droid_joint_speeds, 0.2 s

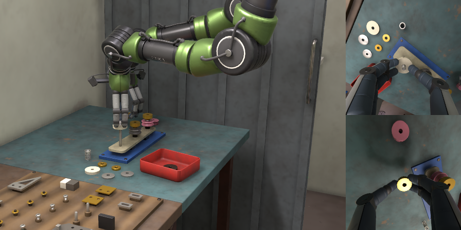R joints -9 30 45 -17 -49 -147, 648 -147 58, -16 5 -99, -95 28 17, 19, tips 0 -19 144, 12 17 145, -12 18 145. L joints -12 12 80 31 -65 127, 568 63 110, 0 0 -100, 53 -85 0, 20, tips 0 19 145, 12 -18 147, -12 -18 148. Torso joints 829. Base. Camera -99 1277 560, 37 -88 -30, -92 -39 2

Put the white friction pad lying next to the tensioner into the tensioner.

[0.00, 0.00, 0.00, 0.00, 0.00, 0.00, 0.97, 0.000, 0.000, 0.000, 0.000, 0.000, 0.000, 0.000, 0.000, 0.000, 0.00, 0.07, -0.51, 0.13, 0.37, -0.27, 0.96, 0.000, 0.000, 0.000, 0.000, 0.000, 0.000, 0.000, 0.000, 0.000, 0.000, 0.000, 0.000, 0.00]
